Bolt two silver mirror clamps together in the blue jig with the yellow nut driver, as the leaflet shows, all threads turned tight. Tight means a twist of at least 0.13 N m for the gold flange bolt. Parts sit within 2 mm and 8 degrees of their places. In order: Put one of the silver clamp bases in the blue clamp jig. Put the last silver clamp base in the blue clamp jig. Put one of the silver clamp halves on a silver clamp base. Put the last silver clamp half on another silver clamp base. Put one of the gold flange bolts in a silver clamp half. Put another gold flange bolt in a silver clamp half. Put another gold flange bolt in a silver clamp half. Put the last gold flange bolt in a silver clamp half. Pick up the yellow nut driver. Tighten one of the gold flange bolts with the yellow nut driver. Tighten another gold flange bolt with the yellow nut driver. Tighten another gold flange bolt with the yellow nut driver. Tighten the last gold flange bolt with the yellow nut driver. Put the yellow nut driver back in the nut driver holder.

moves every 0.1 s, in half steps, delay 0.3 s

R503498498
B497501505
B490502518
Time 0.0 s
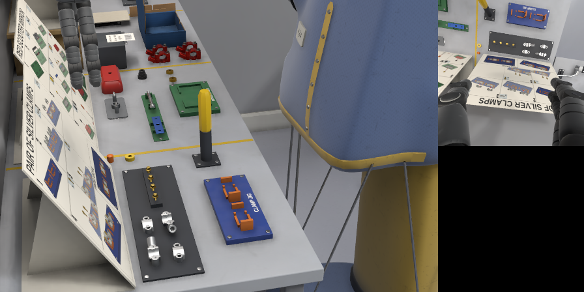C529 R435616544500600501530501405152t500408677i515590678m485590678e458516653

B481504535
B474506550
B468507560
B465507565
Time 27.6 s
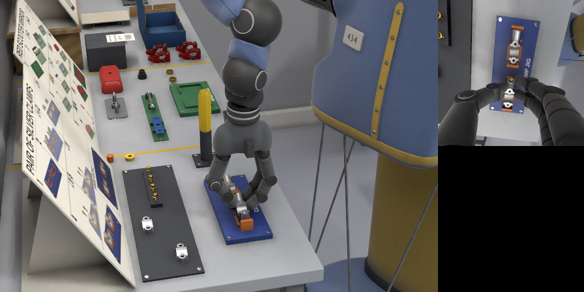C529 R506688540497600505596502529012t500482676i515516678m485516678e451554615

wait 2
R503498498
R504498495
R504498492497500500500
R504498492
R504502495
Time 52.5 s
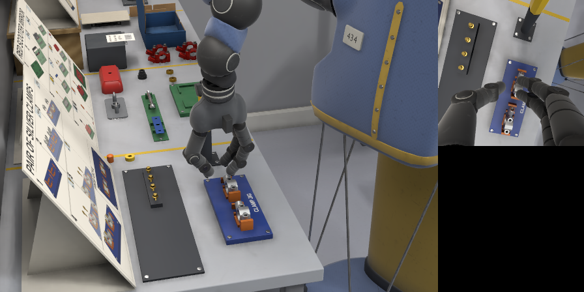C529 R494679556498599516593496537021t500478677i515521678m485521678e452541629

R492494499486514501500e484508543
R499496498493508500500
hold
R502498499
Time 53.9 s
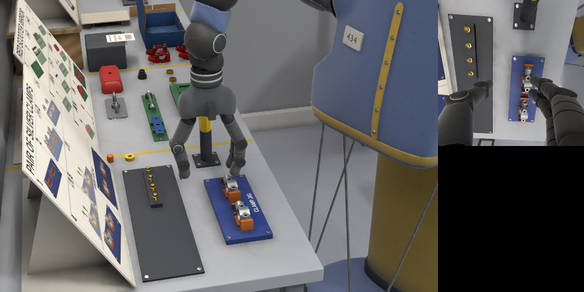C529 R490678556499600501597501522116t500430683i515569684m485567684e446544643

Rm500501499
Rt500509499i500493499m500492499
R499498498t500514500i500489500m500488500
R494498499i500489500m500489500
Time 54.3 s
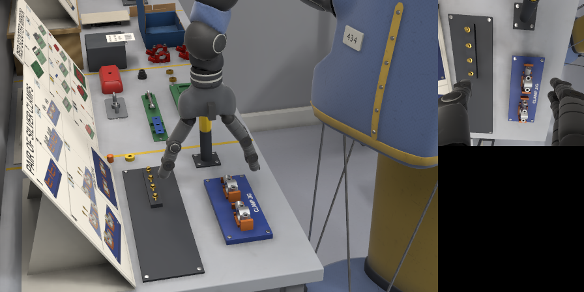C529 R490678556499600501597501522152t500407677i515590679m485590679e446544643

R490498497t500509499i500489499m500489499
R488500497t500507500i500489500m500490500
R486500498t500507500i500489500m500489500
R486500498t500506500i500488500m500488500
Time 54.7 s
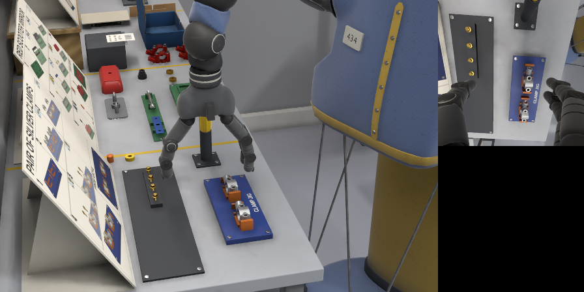C529 R490678556499600501597501523138t500419677i515580679m485579679e446544643

R486498495t500507500i500489500m500489500
R486498495t500507500i500489500m500489500
R485498496t500508500i500489500m500489500
R485500496498500501500t500508500i500488500m500488500
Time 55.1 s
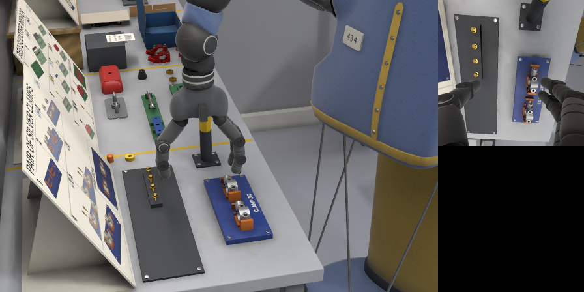C529 R486679555499600501597501523113t500428677i515564678m485564678e445545644

R485500496t500509500i500488497m500488497
R488498497t500509500i500488492m500488492
R488498497t500510500i500488486m500488486
R485498496t500509500i500488485m500488485
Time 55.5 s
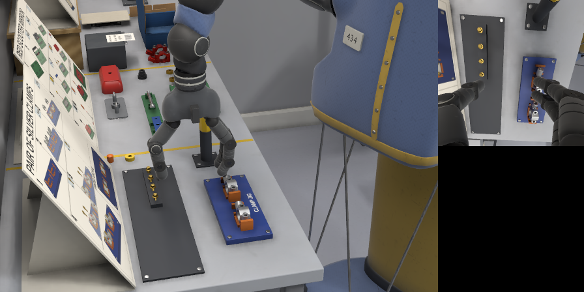C529 R482679554499600500597501522091t500438677i515551678m485551678e444546645

R485500496t500511494i500489489m500490489
R485500496t500512489i500490495m500490495e497502502
R485500496t500512485i500491499m500491499e498500501
R486498495t500512487i500488500m500488500
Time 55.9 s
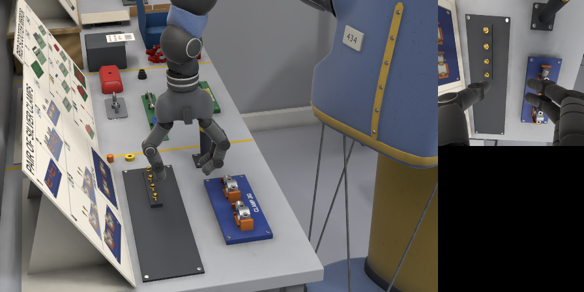C529 R479679553499600500597501523066t500448677i515536665m485536665e443546646

R486498495t500510492i500495500m500495500
R485498496t500507496i500494499m500494499
R486500498t500506499
R488500497t500505500i500497500m500497500
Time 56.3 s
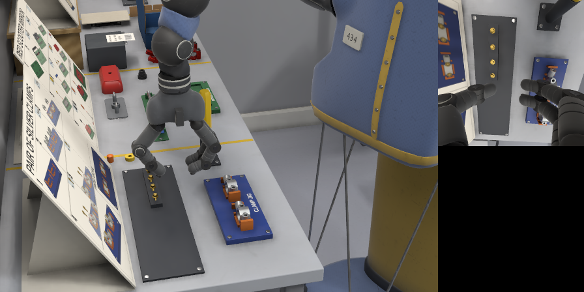C529 R475680553499600500597501522039t500463662i515525661m485525661e443546646

R486498495t500508500
R485498496t500506500
R485500496t500505500
R486500498t500500499
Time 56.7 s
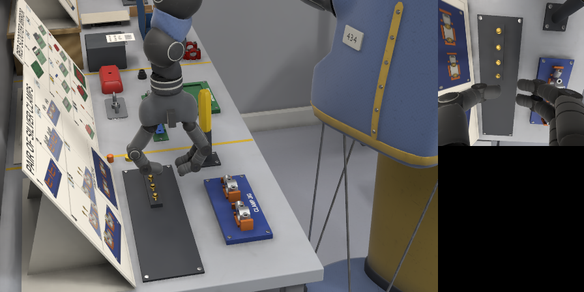C529 R472680552499600500597501523025t500472658i515519660m485519660e443547647

R488498497t500501499i500498499m500498499
R486498495i500499500m500499500
R485498496t500503500i500498499m500498499
R488500497t500502501i500501500m500501500
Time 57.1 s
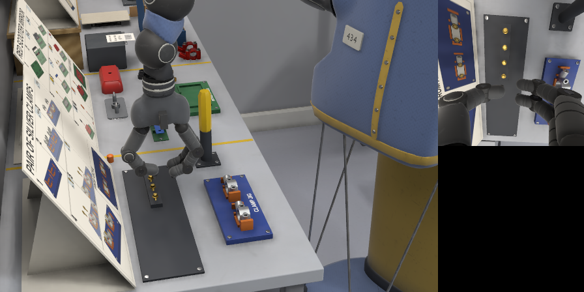C529 R468680551499600500597501522018t500478658i515518660m485519660e442548647

R490502497
R493504497
R499506498
R502506499e497504500
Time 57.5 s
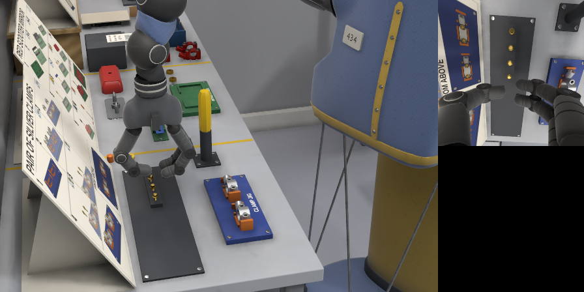C529 R465680550499600500597501522015t500480658i515517660m485517660e442548647

R503506500e497504500
R503506500e496508498
R503508500e494510499
R502508499e494510499
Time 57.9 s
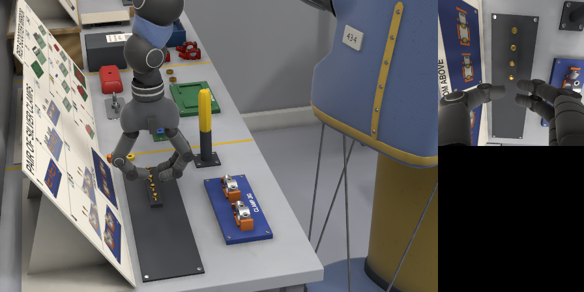C529 R464682550499600500597501522016t500480659i515518660m485518660e441549647

R502508499e494510499
R502508499e496508498
R503508500
R504506499
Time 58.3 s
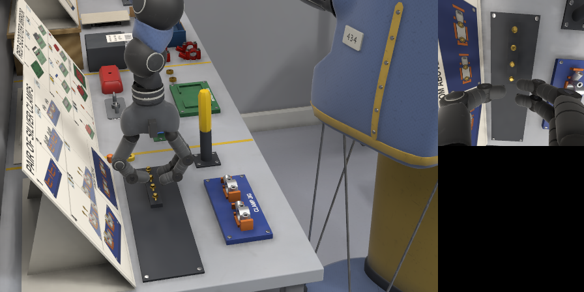C529 R464684550499600500597501522016t500480659i515518660m485518660e441550646

R504506499
R502506499
R502508499
R503506500
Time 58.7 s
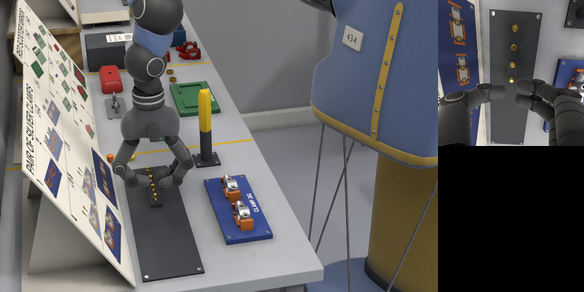C529 R464687550499600500597501522016t500480659i515518660m485518660e440552645

R503504500
hold
hold
hold
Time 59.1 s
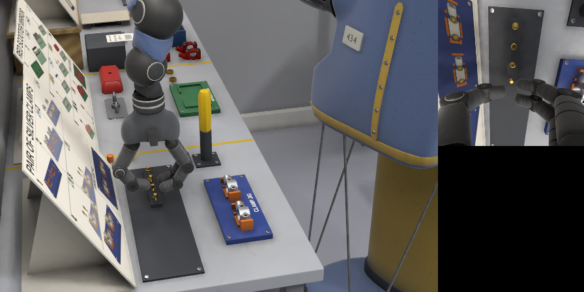C529 R464688550499600500597501522016t500480659i515518660m485518660e440553645

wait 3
R503502500
R503510500
R504518499499500498500
R504524499
R504520502
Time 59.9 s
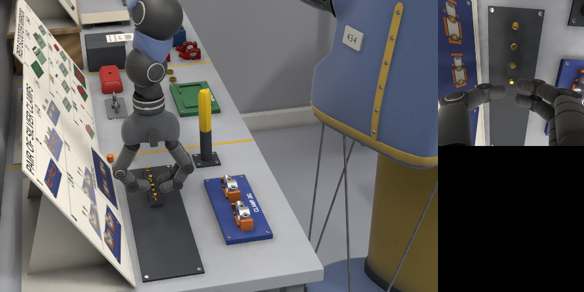C529 R464689550499600500597501522016t500480659i515518660m485518660e440553645

R504512502
R504504499
hold
hold
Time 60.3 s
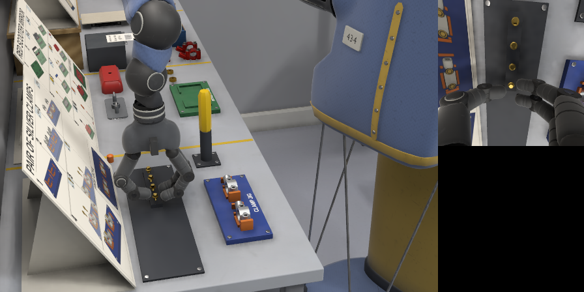C529 R464694550500600500597500522016t500480659i515518660m485518660e438557644

Rt500504500i500496500m500496500
Rt500505500i500495500m500495500
hold
Rt500504500i500495500m500495500
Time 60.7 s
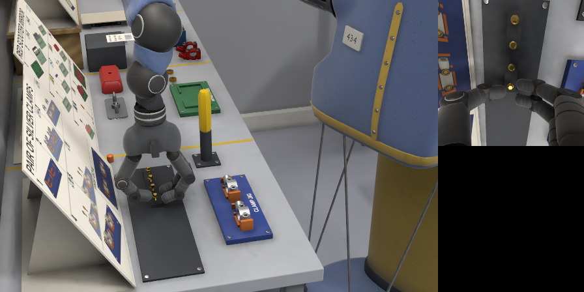C529 R464695550500600500597500522015t500481659i515518660m485518660e438557644

Rt500503500i500495500m500495500
Rt500503500i500495500m500495500
Rt500504500i500495500m500495500
Rt500500499i500500499m500500499
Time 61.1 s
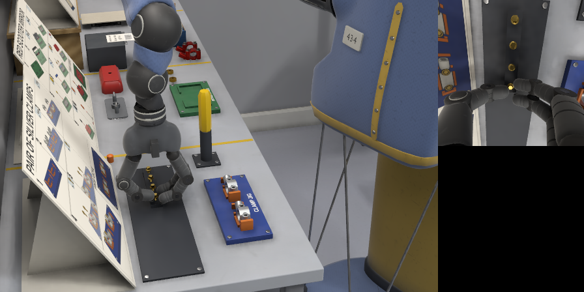C529 R464695550500600500597500522003t500486659i515512660m485512660e438557644

Rt500501498i500499499m500500499
Rt500501498m500500499
Rt500502499i500498499m500498500
hold
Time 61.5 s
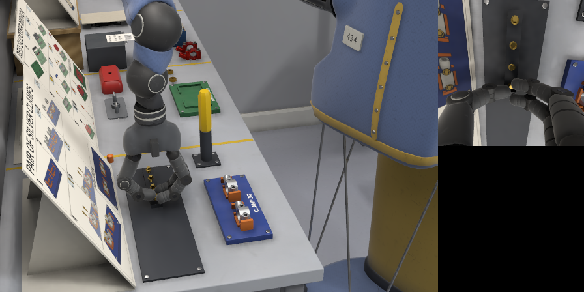C529 R464694550500600500597500522000t500487659i515510660m485509659e438557644

Rm500499500
Rt500502500i500497499
hold
hold
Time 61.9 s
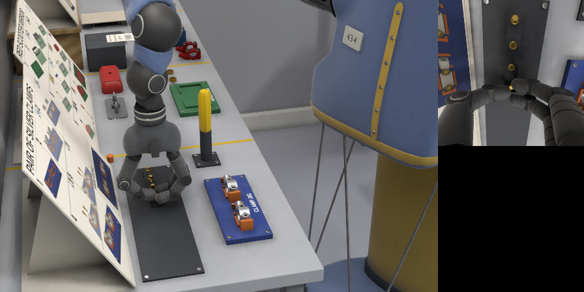C529 R464695550500600500597500522000t500488658i515510660m485508659e438557644

R503492500
R503482500m500499500e504490502
R503466500t500502499i500497499e507480510
R504452499e509476513
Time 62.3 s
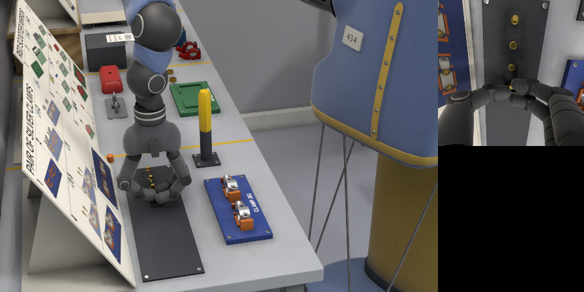C529 R464694550500600500597500522000t500488658i515509660m485507659e438557644

R506446498e509476513
R512448496e511476509
R532460489e514480492
R555472480502500499500e516486474
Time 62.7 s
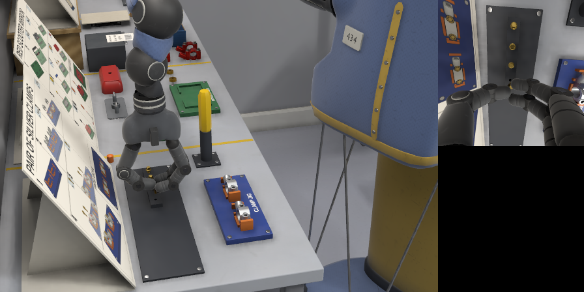C529 R464686550500600499597500523000t500489658i515509660m485507659e440551647

R581486469e516492451
R597494464e520496436
R607498460e524498428
R608498461500500500500e526500430
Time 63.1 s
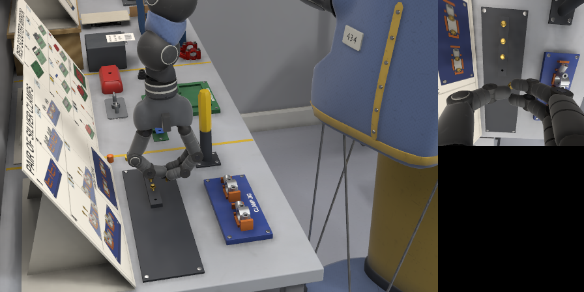C529 R475680546500600500597500522000t500489658i515509660m485507659e444547641

R602498463e528502430
R590498467e526504437
R567502476502500499500e519506452
R544506486
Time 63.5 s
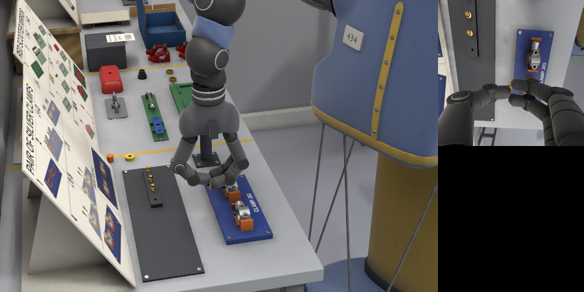C529 R497679538499600500597501522000t500489658i515509660m485507659e451545626

R520508493
R506508498
hold
hold
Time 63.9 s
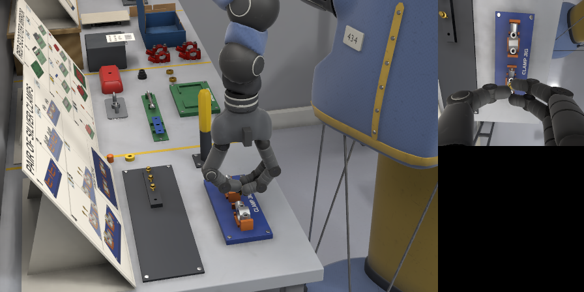C529 R507681535500600501597500522000t500489658i515509660m485507659e455546618

hold
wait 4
R502508499
R502516499
R502516499
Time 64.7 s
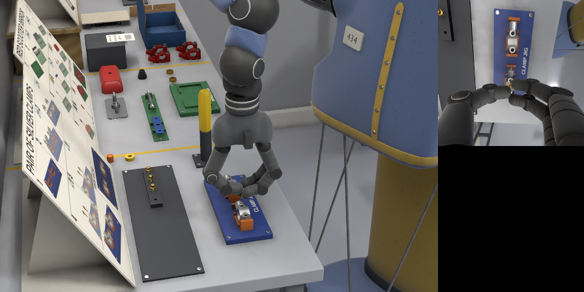C529 R507682535500600501597500522000t500489658i515509660m485507659e454547618

R502514499
R503512500
R503512500
R503510500
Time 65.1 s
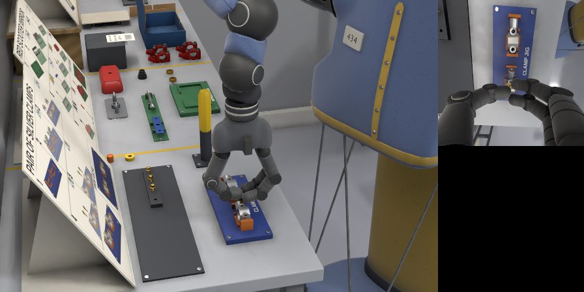C529 R507685535500600501597500522000t500489658i515509660m485507659e453549616

R503506500t500501500
Ri500499500
Rt500499500i500501500m500501500
R502498499t500498500i500502500m500503500
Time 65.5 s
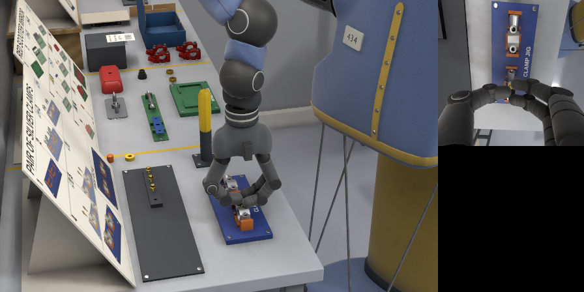C529 R507688535500600501597500522000t500489658i515509660m485507659e453551615

Rt500496500i500504500m500504500
Rt500495500i500505500m500505500
Rt500495500i500506500m500507501
Rt500498500i500504500
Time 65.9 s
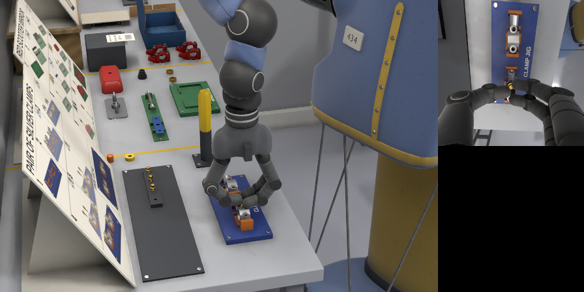C529 R507688535500600501597500522001t500487658i515511660m485509659e453551615

hold
hold
Rm500501500
hold
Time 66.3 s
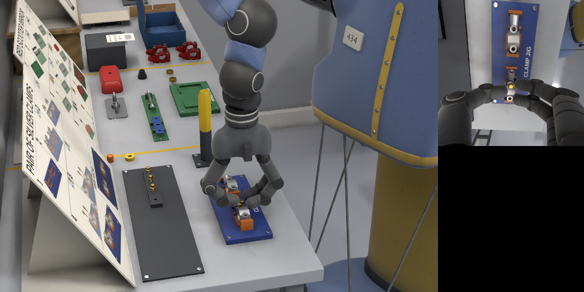C529 R507688535500600501597500522010t500482659i515516660m485515660e453551615

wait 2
R503486500t500497500i500502500m500503500
R500476503
R487476509e498484524
R468484518m500501500e489488535
R443490531e474498553
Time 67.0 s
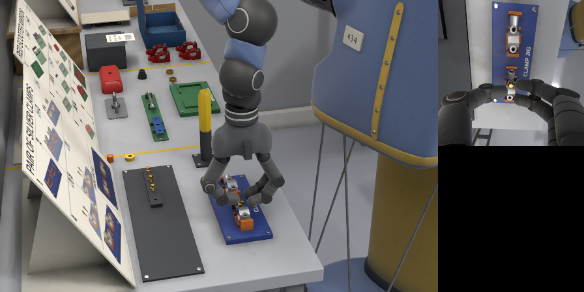C529 R507686535500600500597500522013t500482659i515517660m485517660e453551616

R423496544e466504569
R409498551e464506580
R404498555498502501500e466506586
R404496555e469506587
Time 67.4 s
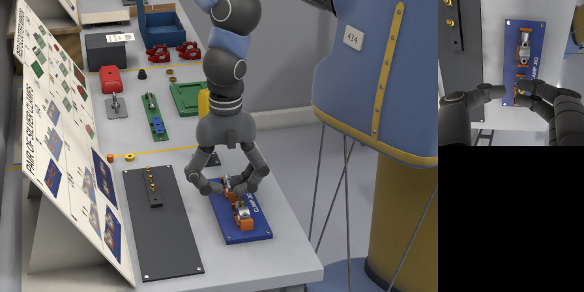C529 R495684541500600500597500522016t500480658i515518660m485519660e448548628

R405496554e474508580
R415500547e479510567
R429504539
R454510526
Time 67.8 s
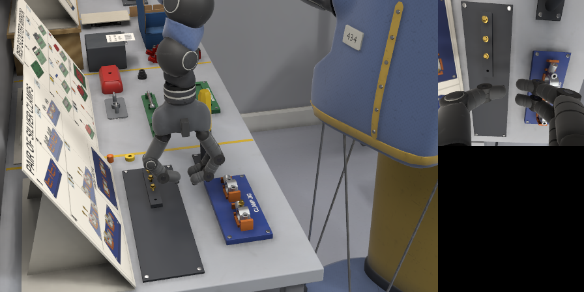C529 R476684551500600500598500522016t500480658i515518660m485519660e443549642

R476514515
R494516505
R500514500
R503510498
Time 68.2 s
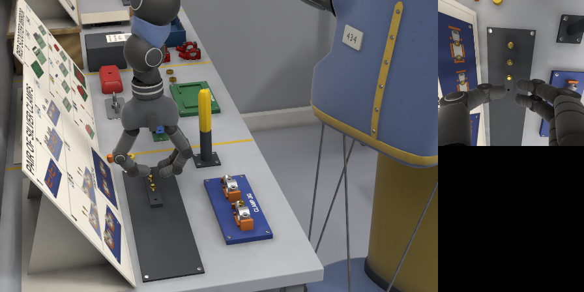C529 R462686558500600500598500522016t500480658i515518660m485519660e439551654

R502504499
hold
R503498500
hold
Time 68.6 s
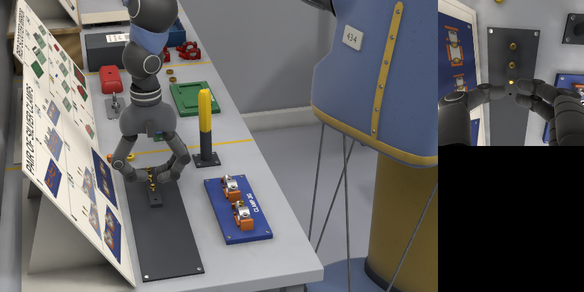C529 R462689559500600500598500522016t500480658i515518660m485519660e438553654

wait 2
R504502499
R504510499
R503518500
R503524500
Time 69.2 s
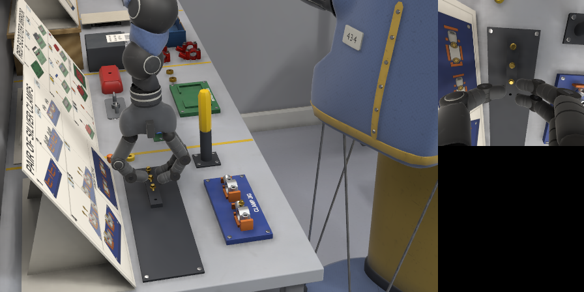C529 R462689559500600500598500522016t500480658i515518660m485519660e438553654

R503520500e496512491
R504512499
R504504499
hold
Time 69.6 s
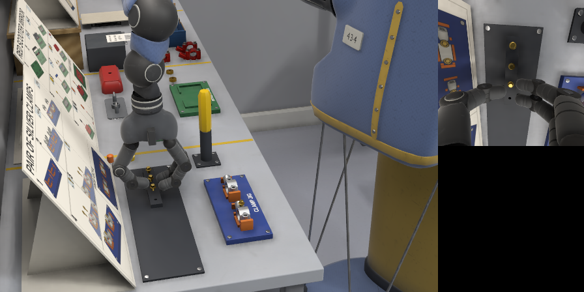C529 R462694559500600500598500522016t500480658i515518660m485519660e436556652

hold
Rt500505500i500495500m500496500
Rm500495500
Rt500505500i500495500m500495500
Rt500504500i500494500m500495500
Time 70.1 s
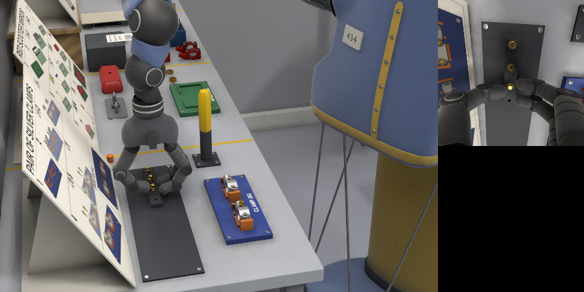C529 R462695559500600500598500522016t500480658i515518660m485519660e436556652

Rt500503500i500495500m500495500
Rt500503500i500494500m500495500
Rt500498500i500500499m500495500
Rt500501499i500498498m500500499
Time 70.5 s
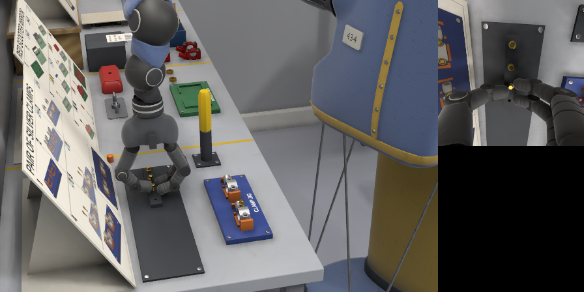C529 R462695559500600500598500522004t500486659i515512661m485513660e436556652

Rt500502498i500497498m500500499
hold
R503498500t500503499m500499499
hold
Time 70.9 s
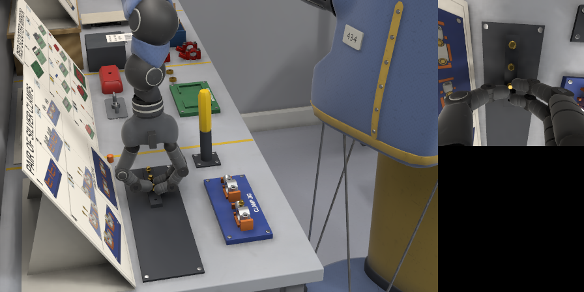C529 R462695559500600500598500522001t500486658i515510660m485509660e436556652

hold
R503492500i500497499
R503482500
R502466499
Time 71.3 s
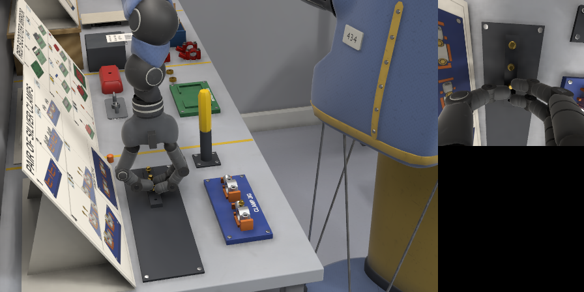C529 R462695559500600500598500522000t500488657i515509660m485508659e436556652

R503454498m500499500
R506448498
R511448495e515472507
R526458481
